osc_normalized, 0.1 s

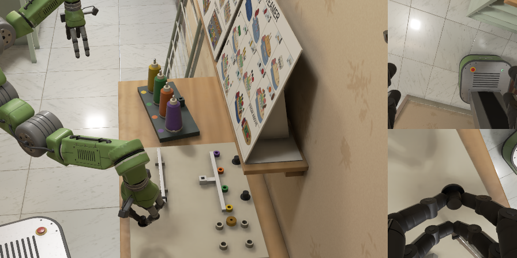R 404 -566 79, 18 17 -97, -70 71 -1, 13, tips 19 -12 146, 18 17 148, -18 6 143, -18 -5 143. L 426 308 128, 0 0 -100, 0 -100 0, 126, tips 18 74 147, 18 -74 147, -18 -74 147, -18 74 147. Base. Camera 123 -1537 1144, 31 73 -61, 92 -38 1

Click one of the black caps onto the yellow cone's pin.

[0.073, 0.130, 0.023, 0.001, 0.000, 0.005, 1.00, 0.000, 0.000, 0.000, 0.000, 0.000, 0.000, 0.000, 0.000, 0.000, 0.000, 0.000, 0.000, 0.000, 0.000, 0.000, 0.000, 0.000, 0.000, -1.00, 0.000, 0.000, 0.000, 0.000, 0.000, 0.000, 0.000, 0.000, 0.000, 0.000, 0.000, 0.000, 0.000, 0.000, 0.000]
